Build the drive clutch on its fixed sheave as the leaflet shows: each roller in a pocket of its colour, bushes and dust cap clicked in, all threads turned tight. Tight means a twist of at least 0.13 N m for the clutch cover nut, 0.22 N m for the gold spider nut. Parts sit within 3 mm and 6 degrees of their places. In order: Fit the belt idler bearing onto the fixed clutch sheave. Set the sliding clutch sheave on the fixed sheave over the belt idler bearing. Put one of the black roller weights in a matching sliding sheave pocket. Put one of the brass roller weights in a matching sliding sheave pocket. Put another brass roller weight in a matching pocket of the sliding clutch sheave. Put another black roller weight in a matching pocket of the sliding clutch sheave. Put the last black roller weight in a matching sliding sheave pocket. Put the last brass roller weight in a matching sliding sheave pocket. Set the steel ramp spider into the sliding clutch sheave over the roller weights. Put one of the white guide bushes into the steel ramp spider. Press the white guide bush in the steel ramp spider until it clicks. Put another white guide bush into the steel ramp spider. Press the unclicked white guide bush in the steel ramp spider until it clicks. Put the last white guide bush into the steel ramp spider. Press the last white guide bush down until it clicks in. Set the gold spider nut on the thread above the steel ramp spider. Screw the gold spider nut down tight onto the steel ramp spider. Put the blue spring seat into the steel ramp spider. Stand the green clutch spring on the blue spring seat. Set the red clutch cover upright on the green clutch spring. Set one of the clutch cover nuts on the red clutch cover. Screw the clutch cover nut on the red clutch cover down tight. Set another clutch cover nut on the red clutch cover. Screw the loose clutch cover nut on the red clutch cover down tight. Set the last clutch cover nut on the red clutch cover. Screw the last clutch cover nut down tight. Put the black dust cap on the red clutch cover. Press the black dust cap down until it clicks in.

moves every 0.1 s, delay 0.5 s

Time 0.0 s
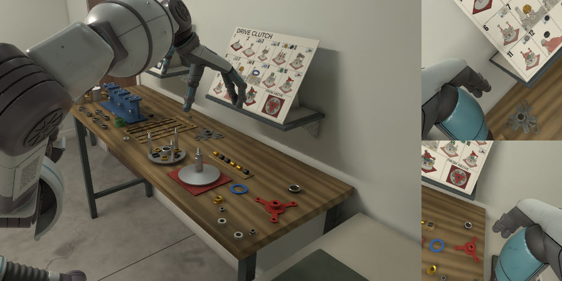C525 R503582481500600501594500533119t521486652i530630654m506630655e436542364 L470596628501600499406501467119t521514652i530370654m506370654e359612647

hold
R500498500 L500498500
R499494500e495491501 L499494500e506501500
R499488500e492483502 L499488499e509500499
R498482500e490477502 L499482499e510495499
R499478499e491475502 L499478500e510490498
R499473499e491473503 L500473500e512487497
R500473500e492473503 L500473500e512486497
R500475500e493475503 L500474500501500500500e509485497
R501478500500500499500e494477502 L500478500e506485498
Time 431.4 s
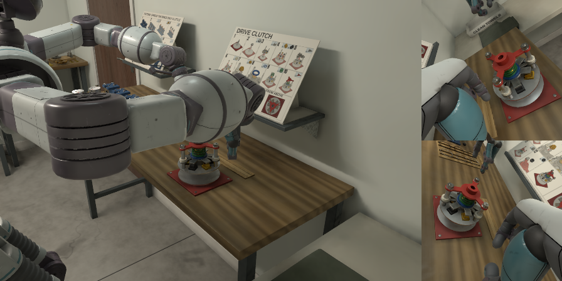C525 R518626489500600500503500600016t524533633i526584635m509555592e458557372 L478635584501600500433501575045t521486653i522394655m508446592e363562657

L485510533t500502500i500501500m500500501e477508507
L484510533t500501500i500501500e475508507
L484510533500499501500t500497500i500504500m500500501e477507506
L485510532500498500500t501480496i502519496m500500497e478507505
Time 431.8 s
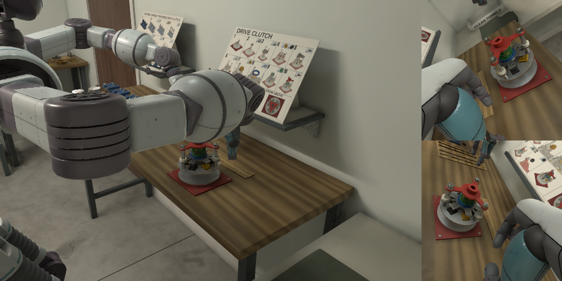C525 R518626489500600500503500600016t524533633i526584635m509555592e458557372 L472638596500600499433501574030t521477653i522406655m508446592e353566661

L486509532500497500500t500499500i499500500m500499500e477506505
L485509532500496500500e478506504
L485510533500496501500i498490502m500500502e478506504
L486509534500496500500e479505503
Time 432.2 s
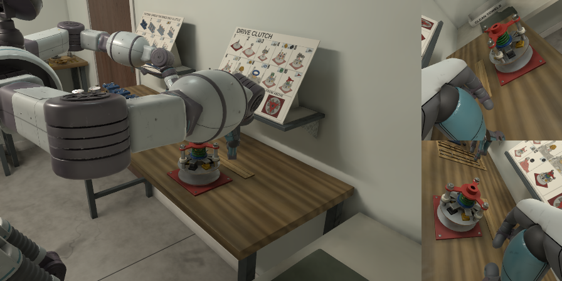C525 R518626489500600500503500600016t524533633i526584635m509555592e458557372 L466642610501600499432501573025t522474653i522411655m508446593e343569664

L486512533500495500500i500499500e481506502
L486510533500494500500e479504502
L486510533500494500500e480504502
L485512532500494500500e481505502
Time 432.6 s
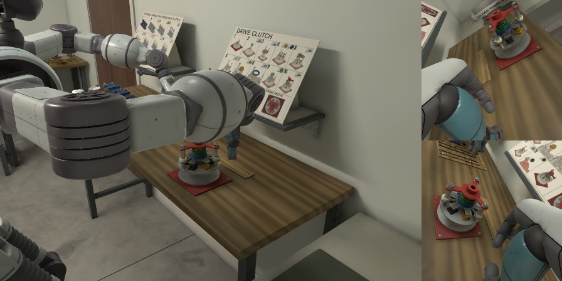C525 R518626489500600500503500600016t524533633i526584635m509555592e458557372 L460646623501600499429501570020t522470653i522414654m508445593e333572666

L486509533501494500500
L486509533500493500500
L486511533500493500500
L486511532500494500500e486504500
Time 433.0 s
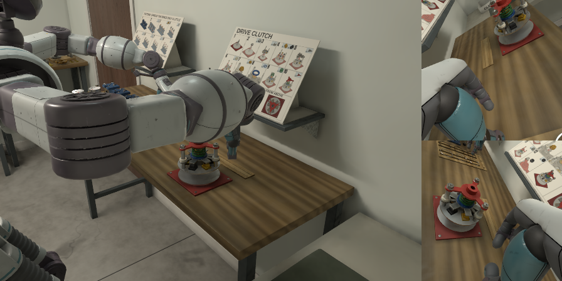C525 R518625489500600500503500600016t524533633i526584635m509555592e458557372 L454650637501600499424501565023t521472653i522412655m508446593e325574666

L487509534501494500500e485502499
L487508534500494499500e486502499
L487509534500494500500
L487509534500495500500
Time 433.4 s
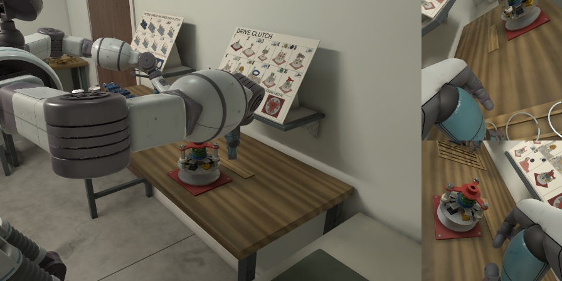C525 R518625489500600500503500600016t524533633i526584635m509555592e458557372 L447655652501600498417502556023t521472653i522412655m508446593e318577667

L488507534501495500500
L487507534501495500500
L486506534500496500500e493502500
L485505533500496500500e493501500
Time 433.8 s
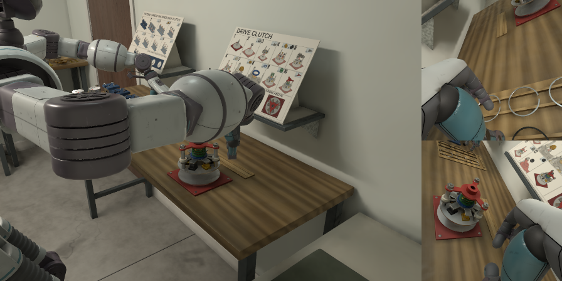C525 R518626489500600500503500600016t524533633i526584635m509555592e458557372 L442658666502600498413502549023t521472653i522412655m508446593e312578666

L483505532500497500500e491502499
L481504532501498500500e491502499
L480504532500498500500e492502499
L480504530500498500500
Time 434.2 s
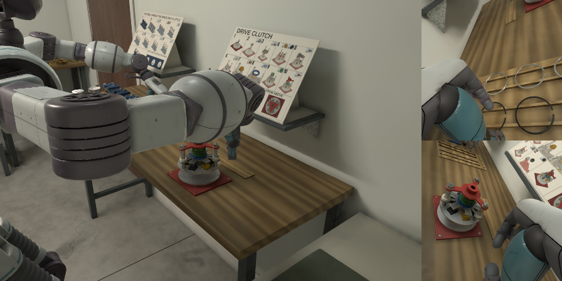C525 R518626489500600500503500600016t524533633i526584635m509555592e458557372 L437661678502600499410502544023t521472653i522412655m508446593e309580666

L482502527
L485502521
L492501512
hold
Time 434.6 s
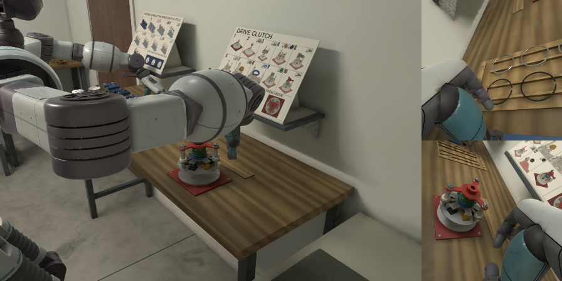C525 R518625489500600500503500600016t524533633i526584635m509555592e458557372 L430663691502600499409502541023t521472653i522412655m508446593e305581666

L500500500
hold
hold
hold
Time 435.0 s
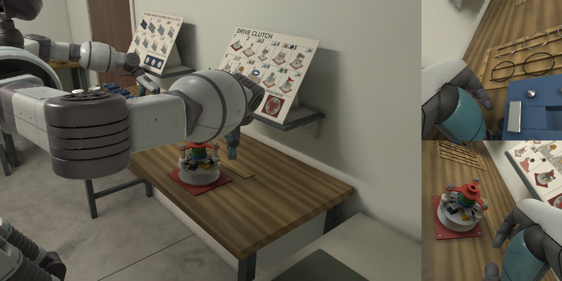C525 R518625489500600500503500600016t524533633i526584635m509555592e458557372 L423664701502600499408503539023t521473653i522412655m508446593e303582666

L502509494500499500500
L504518488
L504523489e501506499
L502519496e503504500
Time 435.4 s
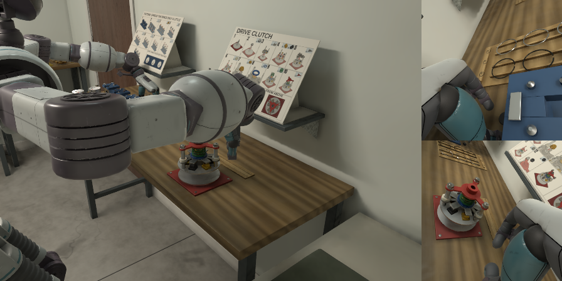C525 R518626489500600500503500600016t524533633i526584635m509555592e458557372 L423664701502600499408502539023t521472653i522412655m508446593e303582666

L500512500500500499500
hold
L500503500
L500503500500500500500
Lt500498500i500501500
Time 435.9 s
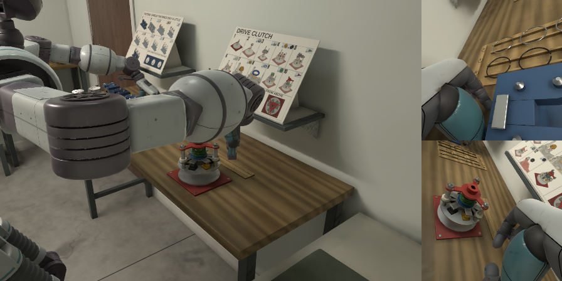C525 R518626489500600500503500600016t524533633i526584635m509555592e458557372 L424671698502600499408502539023t521472653i522412655m508446593e304584666

L500501500t499495500i500504500
L500500500
Lt500495500i500504500
Lt500495500i500504500
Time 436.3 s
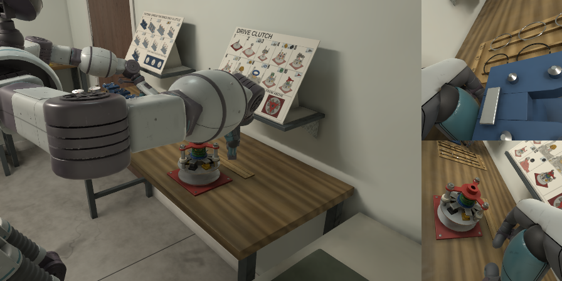C525 R518625489500600500503500600016t524533633i526584635m509555592e458557372 L424672698503600499408503538023t522473653i522412655m508446593e304585666

Li500504500
Lt500496500i500504500
Lt500496500i500504500
Lt500495500i500504500
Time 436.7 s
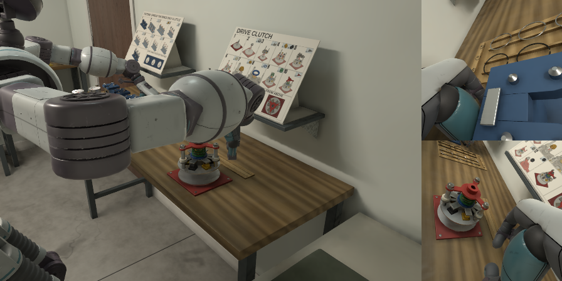C525 R518626489500600500503500600016t524533633i526584635m509555592e458557372 L424672698502600499408502538018t521469653i523415655m508446593e304585666

Lt500499500i500501500
Lt500496499i500504499m500500499
L500499500t501493498i501507498m500501496
L500489499t501492498i501508498
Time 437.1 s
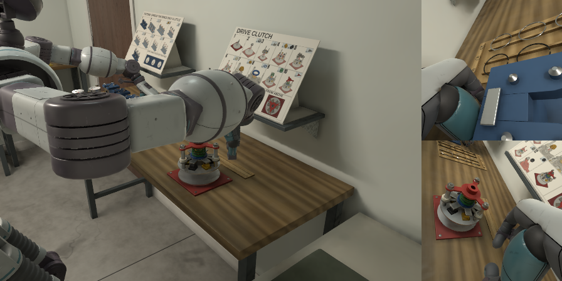C525 R518625489500600500503500600016t524533633i526584635m509555592e458557372 L424672698502600499408503538010t521464654i523420655m508446593e304585666

L503479497t501491498i502509498m500500496
L511479489i501509498m500500496
L519486480m500500496e507492501
L524492474i501508498m500500496e510493501
L525494472500499500500e510493501
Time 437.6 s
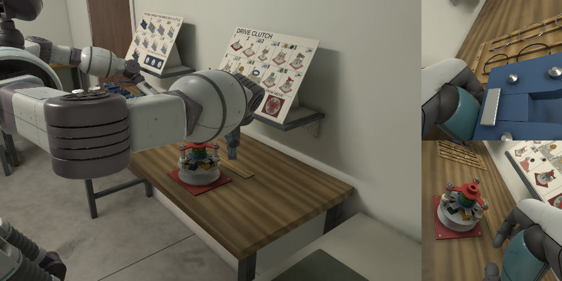C525 R518626489500600500503500600016t524533633i526584635m509555592e458557372 L424671698502600499408503538008t521463653i523421655m509447590e304584666

L523494470500497500500m500500496e508494501
L519493468500495500500e505492501
L516490467500493499500m500500496
L513490466500491499500
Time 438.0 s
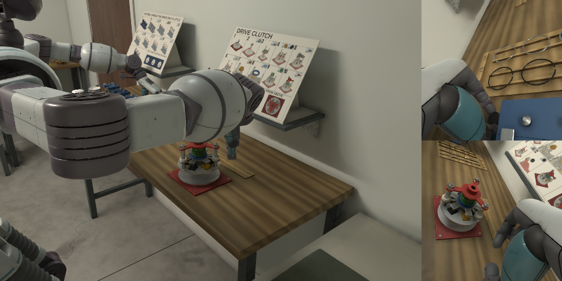C525 R518625489500600500503500600016t524533633i526584635m509555592e457557372 L431664691503600499408503538008t521463653i523422655m509446585e306581666

L512490465500490499500m500499498
L511491465500490500500e501485500
L512490465500490500500m500498499e504484500
L512489465500490500500e506485500
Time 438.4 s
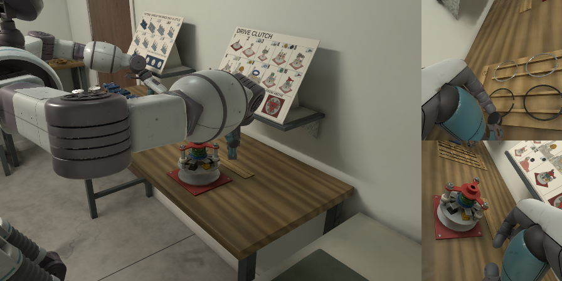C525 R518626489500600500503500600016t524533633i526584635m509555592e458557372 L439661679502600499405502532008t521463653i524422655m509446581e308578666

L511490465500490500500e507488500
L511490465500490500500e510489500
L511489466500489499500e511490500
L511491465500489500500
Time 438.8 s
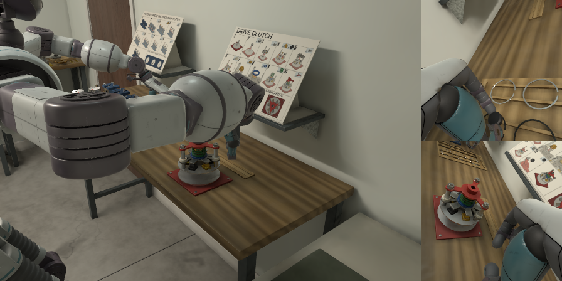C525 R518625489500600500503500600016t524533633i526584635m509555592e458557372 L444657663503600500401503517009t521463653i524422655m509445579e308572666

L512490465500490500500
L512489465500490500500
L511490465500490499500
L511490465500489500500e520497500
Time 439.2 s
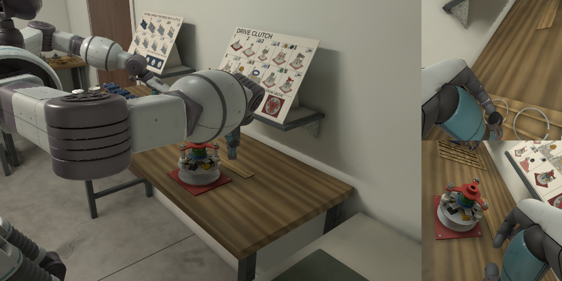C525 R518626489500600500503500600016t524533633i526584635m509555592e458557372 L449653648503600501400503502009t521463653i524422655m509444579e312568666

L511490466500489500500e524495499
L512489465500490500500e527495498
L512490465500490500500e529497497
L512490465500490500500e532497496
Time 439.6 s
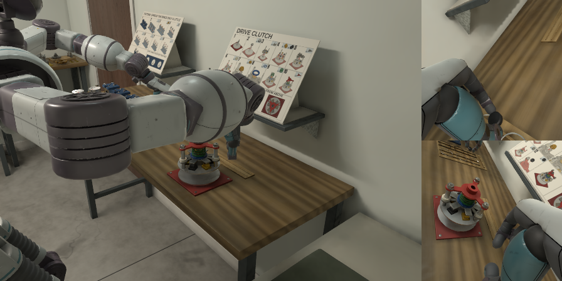C525 R518626489500600500503500600016t524533633i526584635m509555592e458557372 L453649636503600501401503490009t521463653i524422655m509444579e318567666

L513491465500491500500e534496495
L513491465500492500500e535496494
L513490466500492500500e538495491
L513491466500492500500e538495490
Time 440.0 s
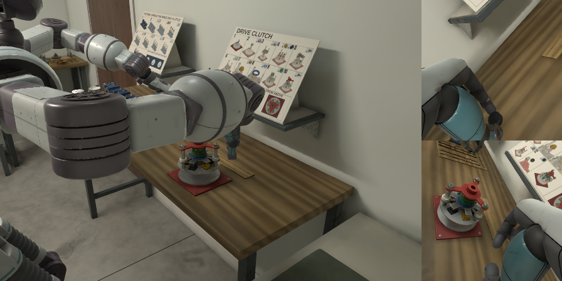C525 R518625489500600500503500600016t524533633i526584635m509555592e458557372 L458645622503600501403503475009t521463653i524422655m509444579e329565666

L514490466500492500500e539494489
L514490466500493500500e539494487
L514491466501493500500e541495485
L515490466501493500500e541494483
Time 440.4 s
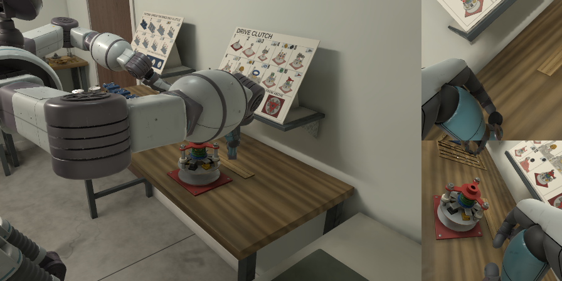C525 R518626489500600500503500600016t524533633i526584635m509555592e458557372 L463641607503600501407503463009t521463653i524422655m509444579e343564663

L515493465500494500500t501493498i500507498e540495482
L515491466500494500500i501508498e539494480
L514492466500494500500t501492498e538494479
L514492466500495500500t501493498i501507498e537496478
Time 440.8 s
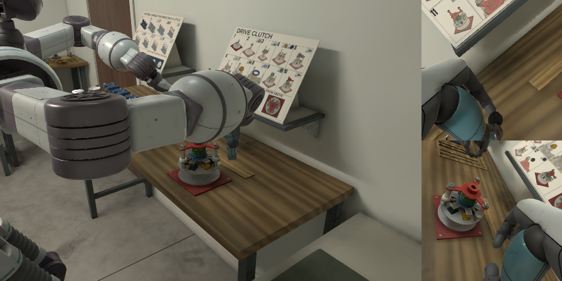C525 R518625489500600500503500600016t524533633i526584635m509555592e458557372 L469636592503600502412503452009t521463653i524422655m509444579e359561658

L515493466500496500500e536497477
L515494465500496500500t501494499i501506499e536497475
L515495465500497500500t501496499i500503499m500501502e534497474
L516496465501498500500m500501504e532498475
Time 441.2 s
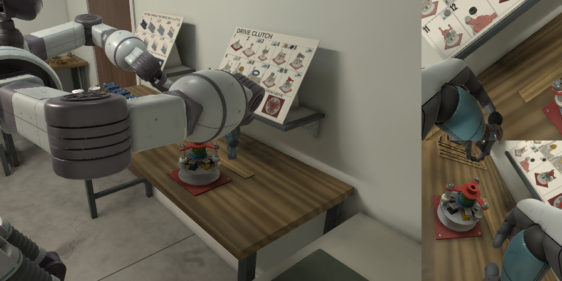C525 R518626489500600500503500600016t524533633i526584635m509555592e458557372 L474634580502600501416503446009t521463653i523422655m509444579e375559651

L515498465i501505499e530499475
L515499465500499500500i501504499m500500503e529500474
L515497466i501505499m500500502e527499473
L515499466i500504499m500500502e526500473
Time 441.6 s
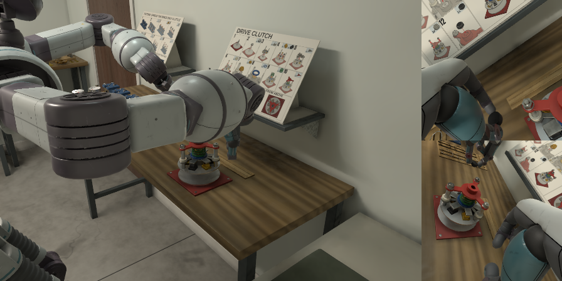C525 R518625489500600500503500600016t524533633i526584635m509555592e458557372 L481631565502600501419503441010t522463653i523421655m509444579e389558641

L513500470e522501476
L510500475e517501481
L506499486
L502500495
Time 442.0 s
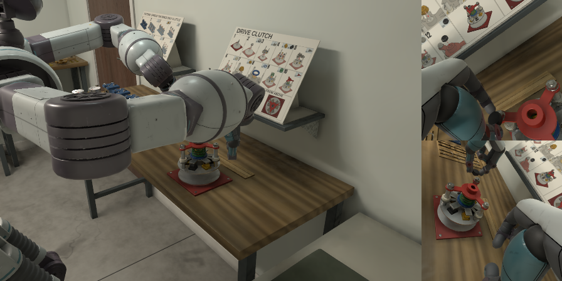C525 R518625489500600500503500600016t524533633i526584635m509555592e458557372 L487630551502600502420502440009t522463653i524421655m509445583e402557630

hold
hold
hold
hold
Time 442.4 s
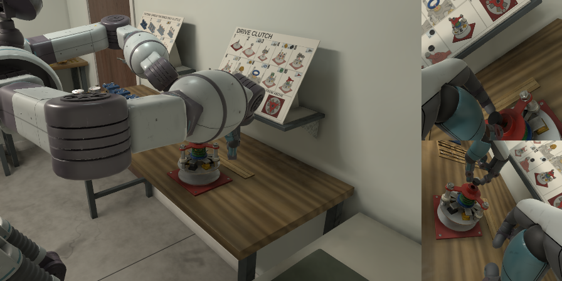C525 R518626489500600500503500600016t524533633i526584635m509555592e458557372 L491630541502600502420503440009t522463653i523421655m509445584e409558622

L499502498501500497500
L498505498501500495500
L498507498501500496500
L499508500
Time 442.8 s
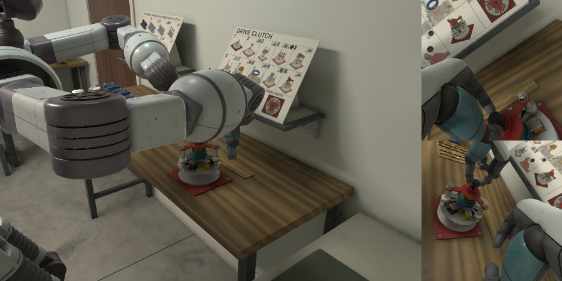C525 R518625489500600500503500600016t524533633i526584635m509555592e458557372 L491630541502600502420503440009t522463653i523421655m509445584e409558622

hold
hold
hold
hold
